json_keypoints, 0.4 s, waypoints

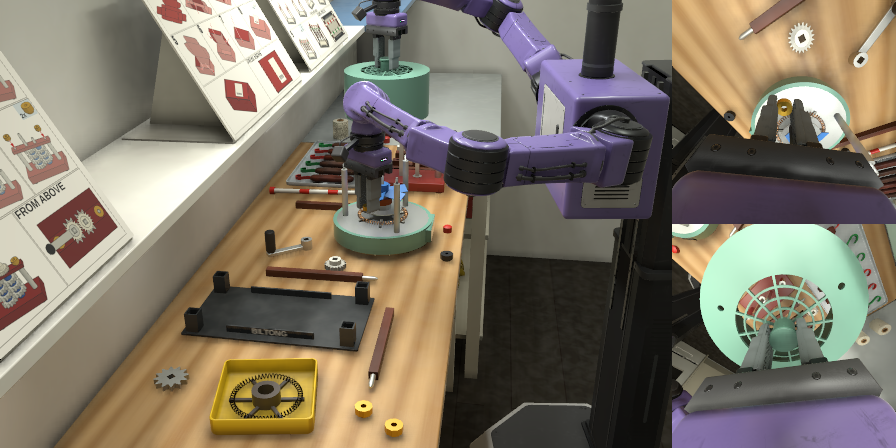R 470 -357 319, 0 0 -100, 79 -62 0, 35. L 509 94 126, 0 1 -100, 69 -73 0, 21. Base. Camera 467 1473 704, 7 -91 -41, -100 -6 -3
{"right": {"points": [470.5, -356.3, 439.3, 448.9, -339.6, 319.3, 492.0, -373.4, 319.3]}, "left": {"points": [508.3, 93.6, 245.9, 522.7, 79.5, 125.9, 494.7, 109.1, 125.9]}, "base": [0.0, 0.0, 0.000]}

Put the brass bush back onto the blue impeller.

{"right": {"points": [470.1, -356.3, 440.5, 452.5, -342.6, 320.4, 487.8, -370.3, 320.5]}, "left": {"points": [480.5, -5.9, 319.2, 488.5, -12.2, 199.2, 472.7, 0.1, 199.2]}}
